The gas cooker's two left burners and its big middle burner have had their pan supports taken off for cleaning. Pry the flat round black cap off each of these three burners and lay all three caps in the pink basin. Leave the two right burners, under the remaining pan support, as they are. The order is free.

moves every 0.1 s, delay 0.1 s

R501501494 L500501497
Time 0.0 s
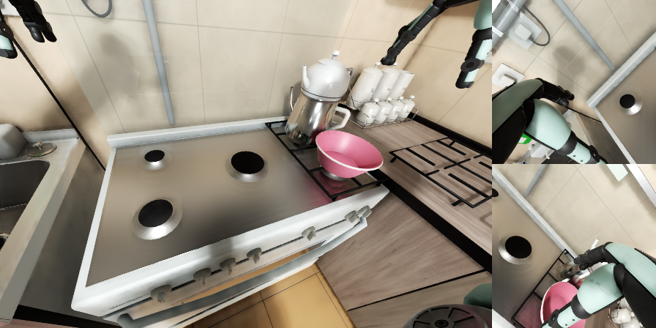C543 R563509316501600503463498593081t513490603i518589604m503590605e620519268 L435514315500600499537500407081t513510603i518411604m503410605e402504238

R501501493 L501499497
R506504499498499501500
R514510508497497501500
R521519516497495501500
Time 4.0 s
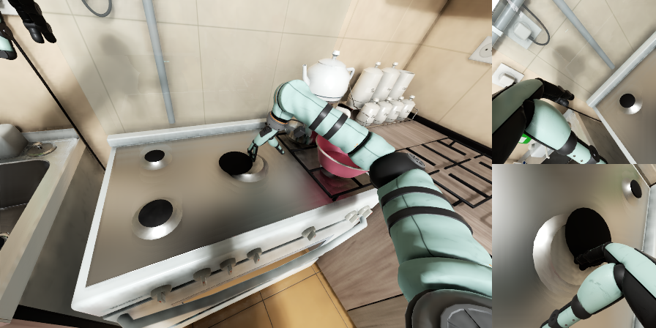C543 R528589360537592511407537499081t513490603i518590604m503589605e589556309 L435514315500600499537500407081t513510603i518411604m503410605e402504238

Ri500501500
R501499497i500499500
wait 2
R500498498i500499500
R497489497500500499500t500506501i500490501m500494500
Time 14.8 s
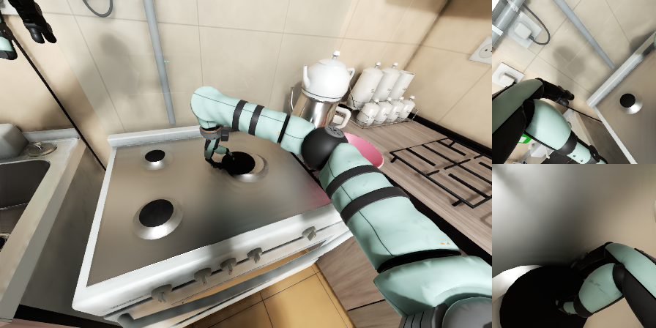C543 R495594353568571517429570491026t512520604i518559606m504558604e549549316 L435514315500600499537500407081t513510603i518411604m503410605e403504238

hold
hold
R504500498t500504500
Rm500501500
R504500499t500504500i500499500
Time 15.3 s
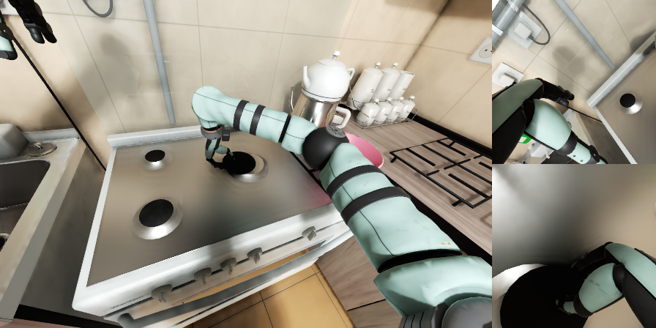C543 R496594353568571517429570491024t512523604i518559606m504558605e550549316 L435514315500600499537500407081t513510603i518411604m503410605e403504238

R504499498t500504500
hold
R503499498t500503500
R503498498t500503500
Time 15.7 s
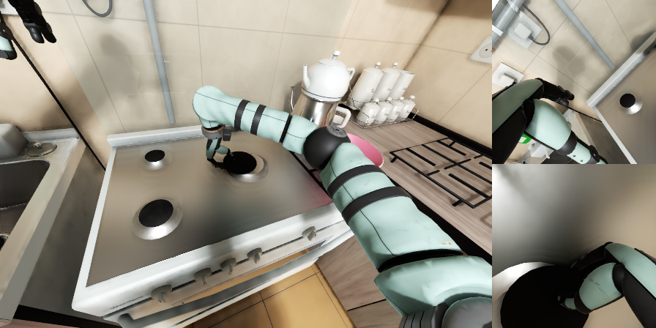C543 R497594353568571517430570491020t513526604i518559606m504559605e550548315 L435514315500600499537500407081t513510603i518411604m503410605e403504238

Rt500503500
R502498498t500503500
Rt500503500
R502497497t500503500
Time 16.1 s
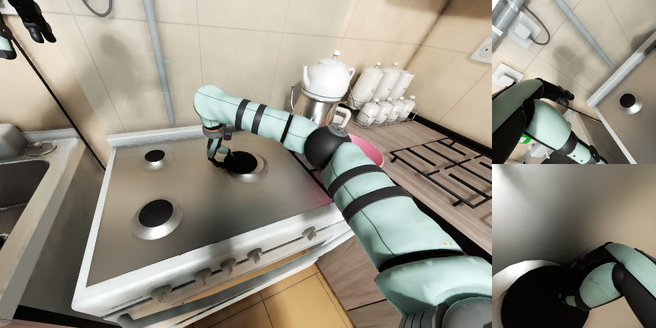C543 R497594354569571517430571491017t513530604i518559606m504559605e550548315 L435514315500600499537500407081t513510603i518411604m503410605e403504238

R502495497t500503500
R502494497t500503500
R503493498t500503500
R503491498t500503500
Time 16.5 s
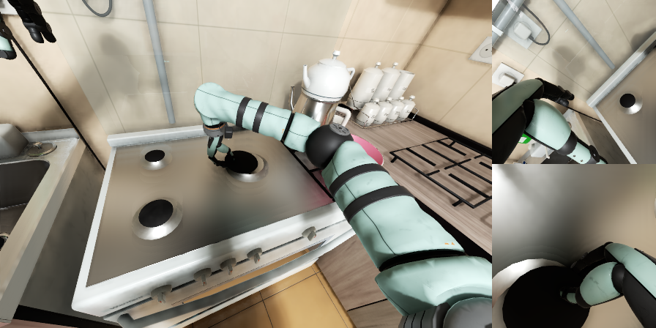C543 R498592354569571517430571491014t513533604i518559606m504560605e551547315 L435514315500600499537500407081t513510603i518411604m503410605e403504238

R503490498t500503500
R503490498t500501500i500498499
R503492497t501508497i500491498m500497499
R502495497t502520490i499483495m500492498
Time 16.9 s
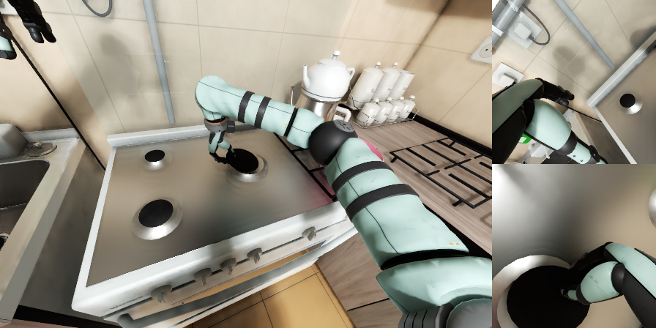C543 R499588354569571517430570491010t513536604i518557605m504559605e552545315 L435514315500600499537500407081t513510603i518411604m503410605e403504238

Rt505531480i499476491m500488496
Rt505531478i499476489m500488495
Rt505528481i499474488m500488495
Rt505526482m500487495
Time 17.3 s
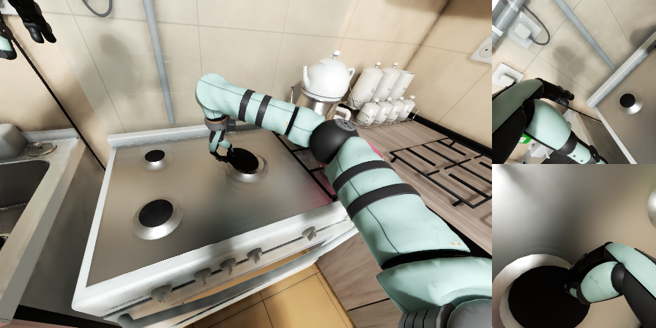C543 R499588354569570517430571491002t513542601i518555605m503557605e552544315 L435514315500600499537500407081t513510603i518411604m503410605e402504238

R502496498
R505492498
R507488498
R508486499
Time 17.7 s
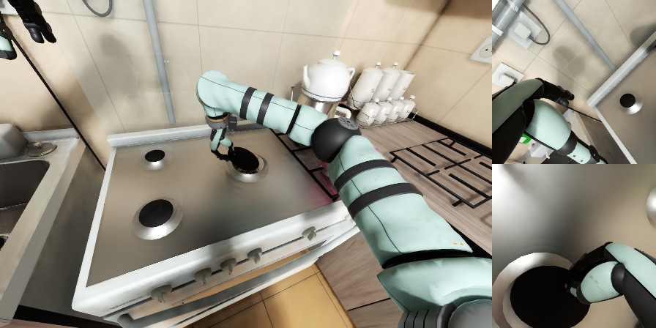C543 R501585354569571517430571491000t513542601i518555605m503556605e553542315 L435514315500600499537499407081t513510603i518411604m503410605e403504238

R509486499
R510486500
R510485500
R511485499
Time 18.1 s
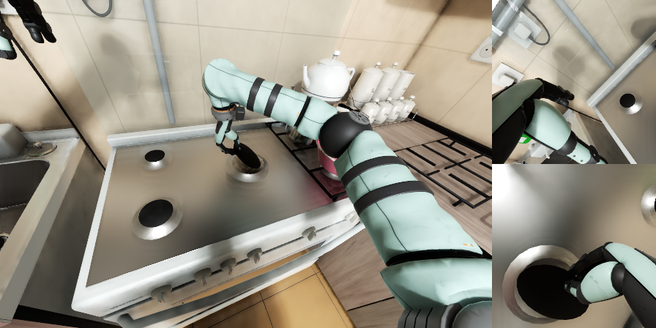C543 R504579355568571517430570491000t513542601i518554605m503555604e556539315 L435514315500600499537500407081t513510603i518411604m503410605e402504238

R512484499
R511483500
R509483499
R507486499
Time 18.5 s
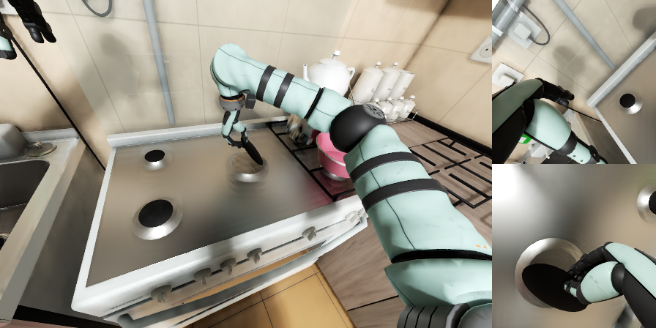C543 R509572356568571517429570490000t513541602i518553605m503555604e560535314 L435514315500600499537500407081t513510603i518411604m503410605e402504238

R504491498
hold
hold
hold
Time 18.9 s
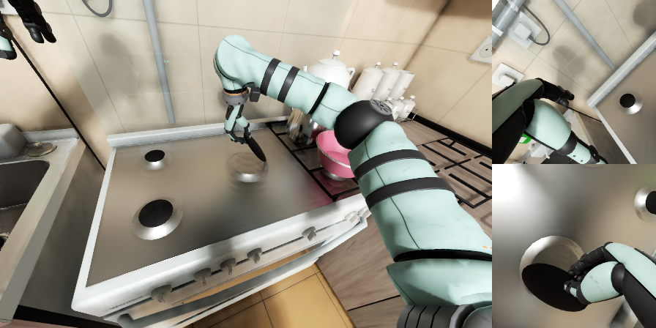C543 R510570356568571517430570491000t513541602i518553605m503555604e560534314 L435514315500600499537499407081t513510603i518411604m503410605e402504238

hold
R510493498501502500500
R521485498501503500500
R532478498501504501500
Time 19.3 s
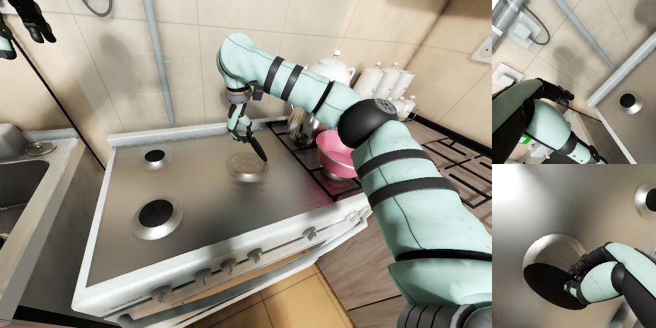C543 R513568356569571516429570492000t513541602i518553605m503555604e562533314 L435514315500600499537499407081t513510603i518411604m503410605e403504238

R539474498501506501500
R544472499502507501500
R546472499502507501500
R548476499502508501500
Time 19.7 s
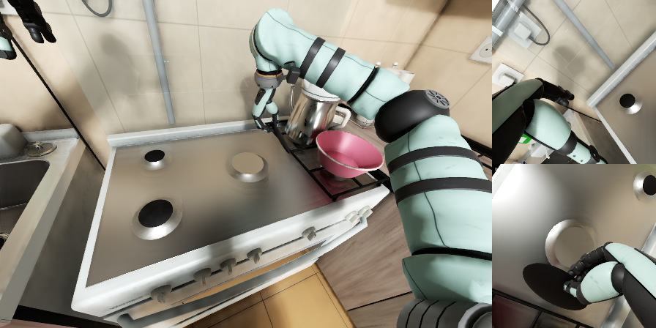C543 R533556356569572511428569501000t513541602i518553605m503555604e579525309 L435514315500600499537500407081t513510603i518411604m503410605e402504238

R550481499502508501500
R552487499501508502500
R553492499501508501500e516510495
R553496499502508501500t506526482
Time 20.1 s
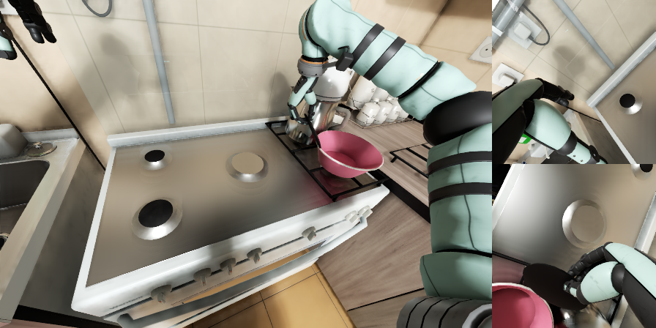C543 R556550356567574504426567512000t513541602i518553604m503555604e594524301 L435514315500600499537500407081t513510603i518411604m503410605e402504238

R552498499502508501500
R549498499502508501500
R543499498501507501500
R533499498501505500500
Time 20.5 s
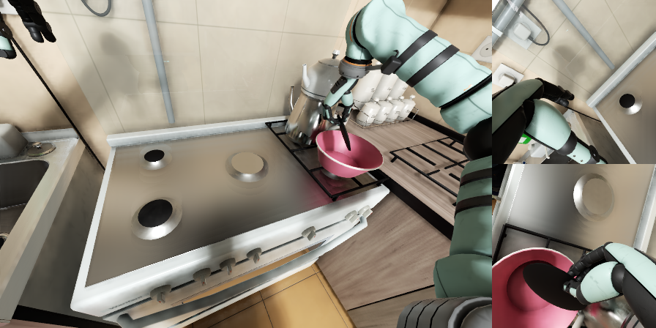C543 R576550357566575498427565521000t513540602i518553604m503554604e604525295 L435514315500600499537500407081t513510603i518411604m503410605e402504238

R522499498501503500500
R510499498501502500500
R502499498
hold
